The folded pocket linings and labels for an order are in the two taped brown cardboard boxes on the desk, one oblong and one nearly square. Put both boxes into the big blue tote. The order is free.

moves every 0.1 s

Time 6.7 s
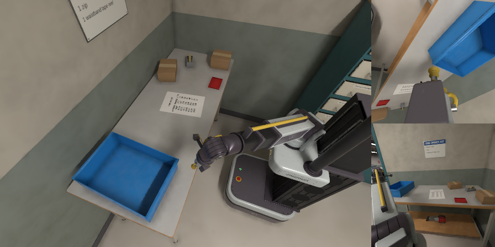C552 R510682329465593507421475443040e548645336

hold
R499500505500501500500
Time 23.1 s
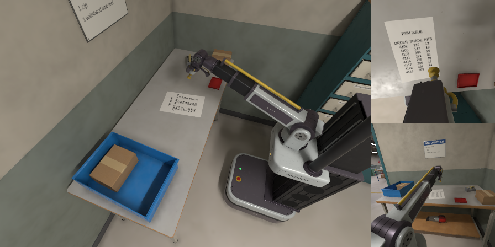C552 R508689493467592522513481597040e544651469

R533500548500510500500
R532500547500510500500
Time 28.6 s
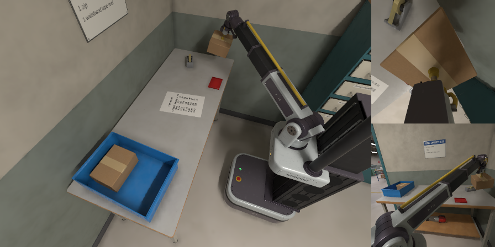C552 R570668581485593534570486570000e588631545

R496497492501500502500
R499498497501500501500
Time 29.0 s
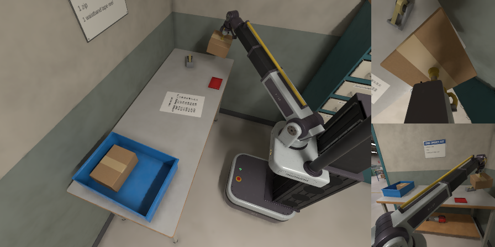C552 R570668580484592534570486570000e588631542

R499499498
R497498493501500501500
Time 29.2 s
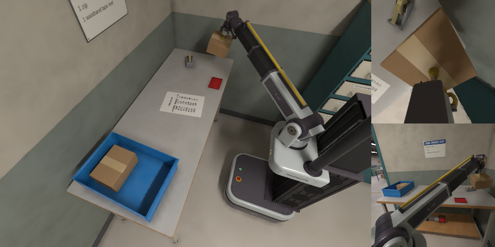C552 R569668580484592535570486570000e587631542

R493496484502500502500
R487496471502500503500
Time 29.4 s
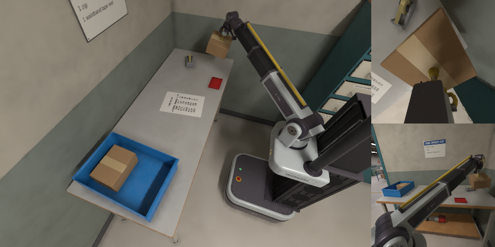C552 R567667575482592536570486570000e587631539

R481497460501500503500
R477498452499500503500
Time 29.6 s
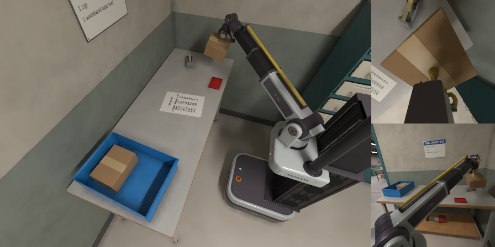C552 R563667566480591536571488570000e585631531

R476498449498500503500
R476498448498500503500
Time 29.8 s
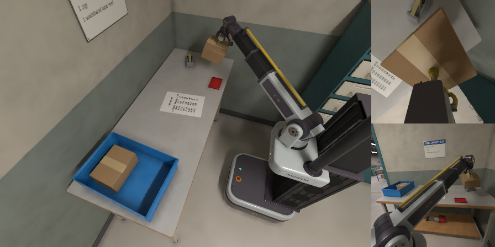C552 R557667555478591535571490570000e581632521

R475498448498501503500
R475499448497501502500
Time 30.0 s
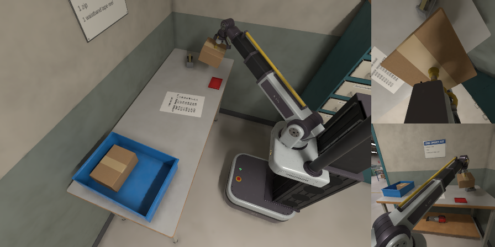C552 R552666544477592533572493569000e578632512

R475499448497500502500
R476499448498500503500
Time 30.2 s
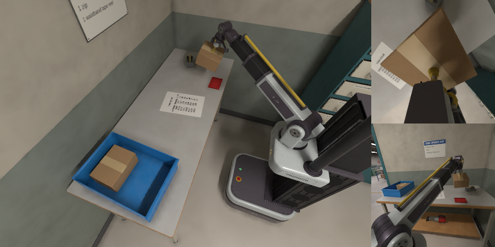C552 R547667533476592531572495569000e574632502

R476499448498500503500
R476499448497500503500
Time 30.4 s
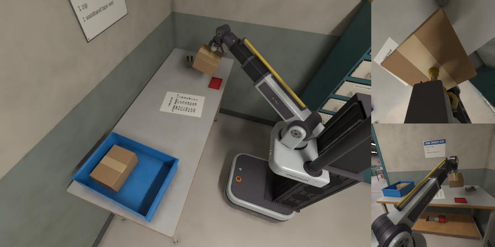C552 R542667522474592530572498569000e570632493

R475499449497500503500
R475499449497499503500
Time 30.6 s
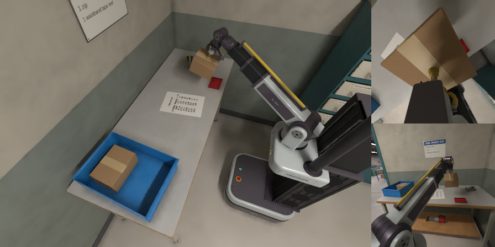C552 R536667511472592528572501569000e567632484

R475499448497499503500
R476498448497500502500
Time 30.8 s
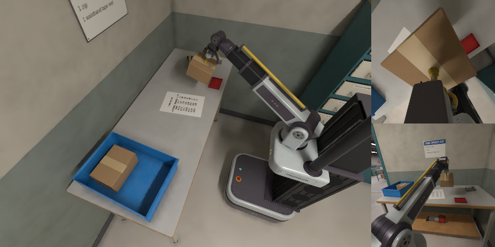C552 R531667500471592525572504570000e563632475

R476498449497500502500
R476499449496499503500
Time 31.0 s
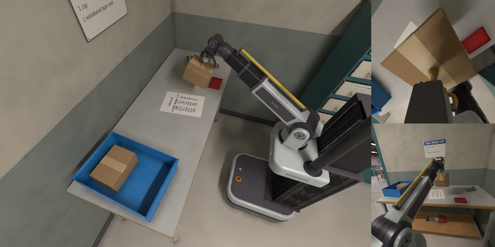C552 R527667492470592524572506569000e560632467

R476499449496499503500
R476499449497500502500
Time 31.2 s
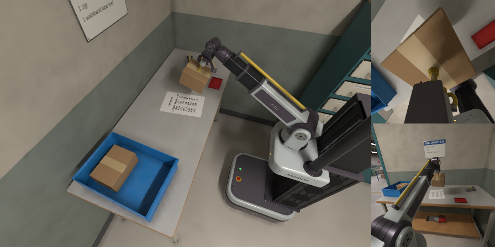C552 R520667478468592520571510569000e556633458

R475499448497500502500
R476499449496499502500
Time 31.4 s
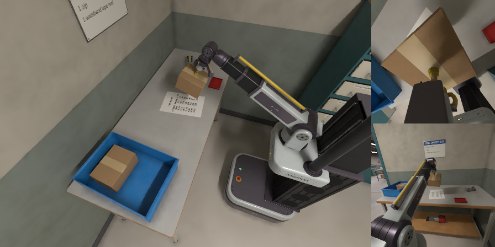C552 R515667467467592518571512569000e552633450

R476498449496499502500
R476499449496499502500
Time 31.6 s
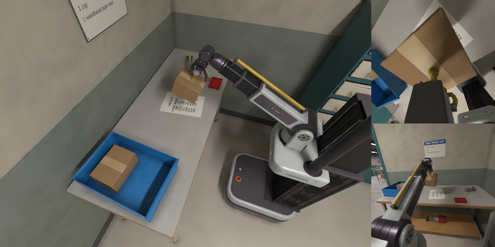C552 R510667456465593515571515569000e548632442

R476499449496499502500
R476499449497499502500
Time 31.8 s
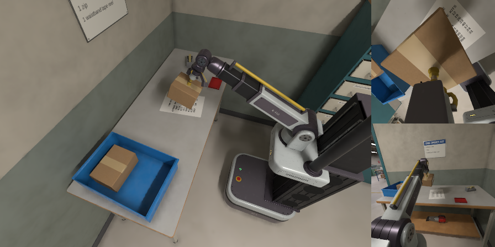C552 R504667445464593513570518569000e544633434

R475498448497499502500
R475499448496499502500
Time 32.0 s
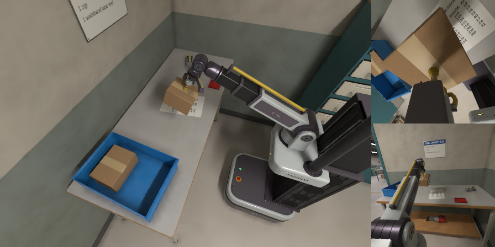C552 R499667434463592510569520569000e540632425

R476499449496500502500
R476498449496500502500
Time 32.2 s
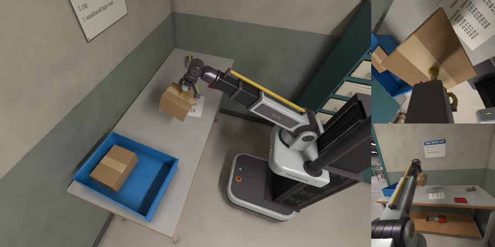C552 R494667423462592508569523568000e536633417

R476498449496499501500
R476499449496499501500
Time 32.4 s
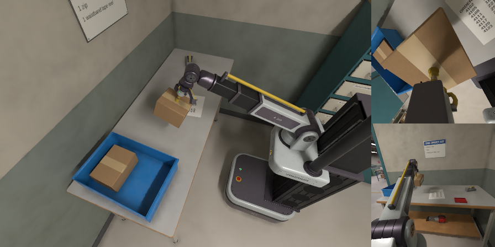C552 R488667412462592505569525568000e531632409

R476499450497499501500
R476499449497500501500
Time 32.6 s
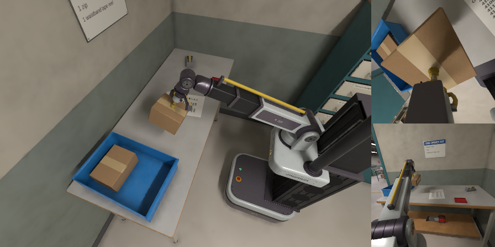C552 R483667401461592503568527568000e526632401

R475499448496500501500
R476498448496499501500
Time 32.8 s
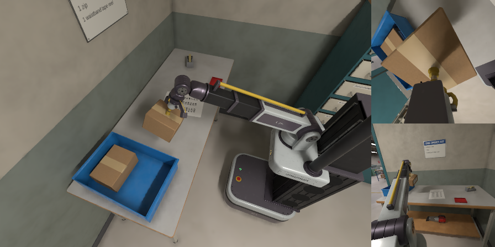C552 R478667390461592500568529567000e521632392

R476498449497499500500
R476498449498500498500
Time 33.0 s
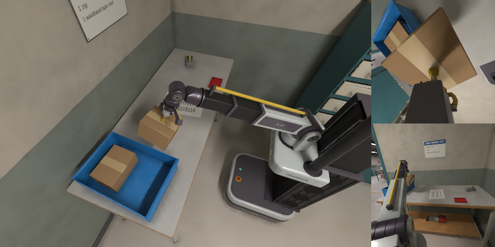C552 R473667379461592498568530567000e516632384

R476499449499500494500
R476499449501500491500
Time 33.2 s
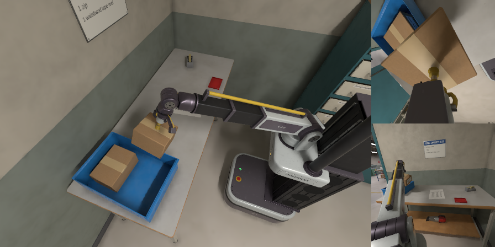C552 R467667368467594498570526567000e509631374

R475499449503500489500
R475500449505501488500
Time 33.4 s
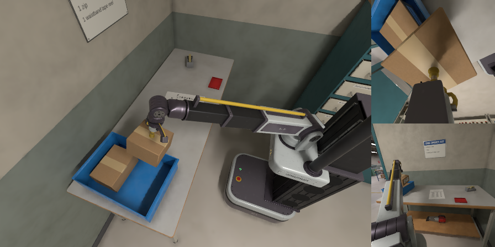C552 R462667357475597501572518567000e500629364

R476502449506501487500
R477509450505500488500
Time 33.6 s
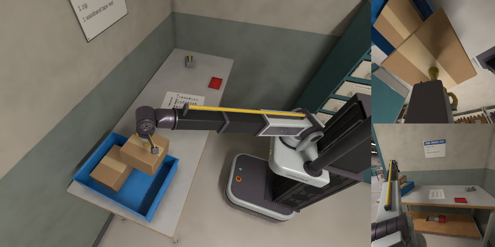C552 R457668346485599505574508567000e490628352

R477516452505500489500
R481527459504501492500
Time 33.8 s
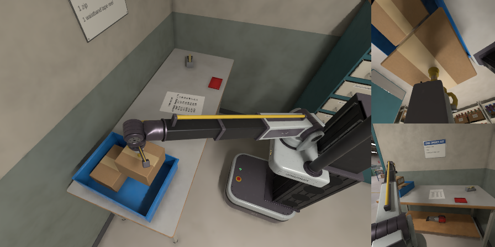C552 R452673336492599509574500567000e481631341

R485538469503501495500
R492548483
